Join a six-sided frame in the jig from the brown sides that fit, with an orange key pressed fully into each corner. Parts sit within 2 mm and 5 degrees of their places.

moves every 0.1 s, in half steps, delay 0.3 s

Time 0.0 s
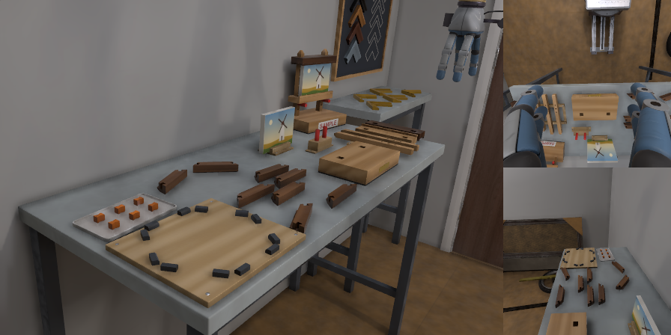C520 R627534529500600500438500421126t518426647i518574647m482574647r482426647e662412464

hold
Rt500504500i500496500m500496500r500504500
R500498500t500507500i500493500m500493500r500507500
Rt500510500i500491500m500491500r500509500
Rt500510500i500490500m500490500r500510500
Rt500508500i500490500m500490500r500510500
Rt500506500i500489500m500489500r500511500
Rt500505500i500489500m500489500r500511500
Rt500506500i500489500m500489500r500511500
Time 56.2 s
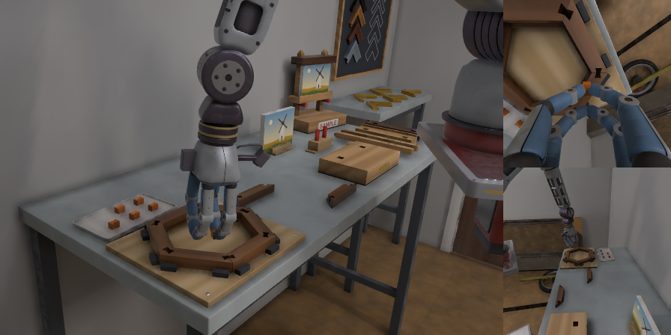C520 R486588416492600497538500408003t518491647i518510647m482505646r482494645e529439426

R500508500500500500500
hold
hold
hold
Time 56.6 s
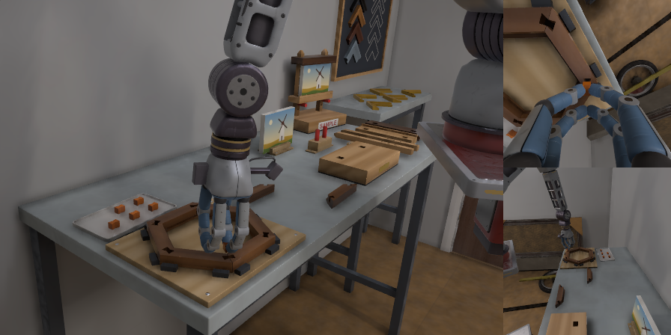C520 R490592413492600497537500407003t518491647i518510647m482505646r482494645e528441424

R498504500500502500500
R498508500
R500510500
R500508500
R500510500
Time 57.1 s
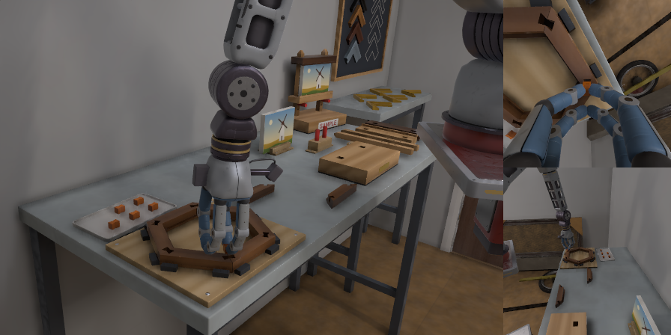C520 R490593413492600497537500407003t518491647i518510647m482505646r482494645e527442424

R500510500
hold
hold
hold
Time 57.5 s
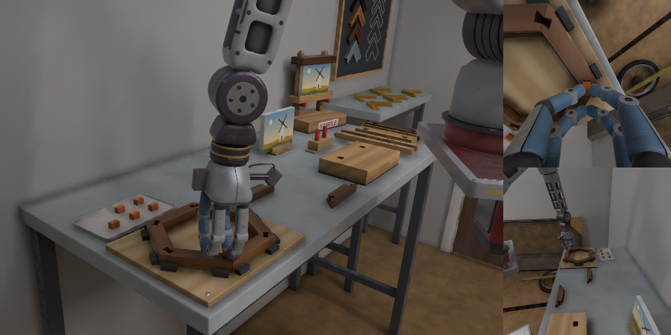C520 R489595413492600497536500407003t518491647i518510647m482505646r482494645e526443424

Rt500507497i500489495m500492496r500508496
R500500500500500498500t500503499i500496499m500497499r500503499
Rt500499500i500501500m500501500r500499500
hold
Rt500499500i500501500m500501500
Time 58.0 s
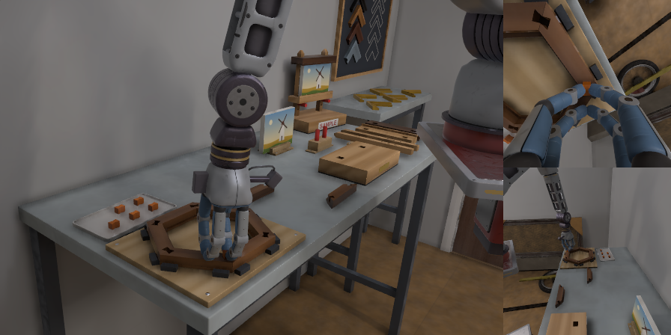C520 R490595413492600497536500407003t518491647i518510647m482505646r482494646e526444423

Ri500501500r500499500
Rt500497500i500503500m500503500r500497500
Rt500495500i500505500m500504500r500496500
Rt500497500
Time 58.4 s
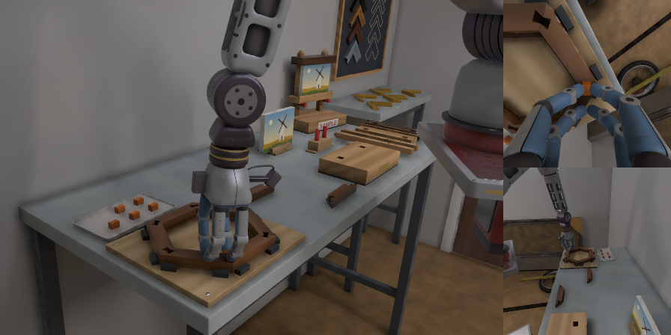C520 R490595413493600497536500407006t518489647i518511647m482507646r482492646e526444424

Ri500502500
R498498500
R496486504t500497499i500503499m500506500r500495500
R489472509500498500500m500506500r500494500
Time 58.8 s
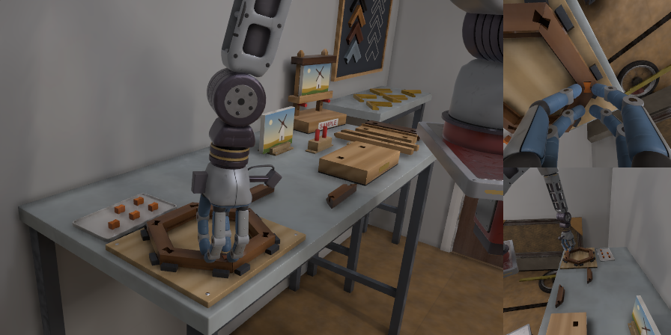C520 R490595413493600497536500407014t518485647i518515647m482511646r482489646e526444424

R468470530500492500500i500502500r500495501
R441478550500486500500m500503500
R419486571500478500500
R407492580500472500500
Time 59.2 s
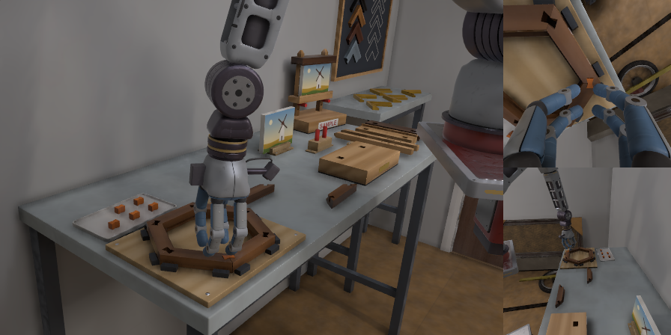C520 R488592415493600497538500407019t518482646i518517646m482516646r482484646e527442425

R398498586500468500500
R398502588500468500500
R398500588500468502500
R398500588500468502500
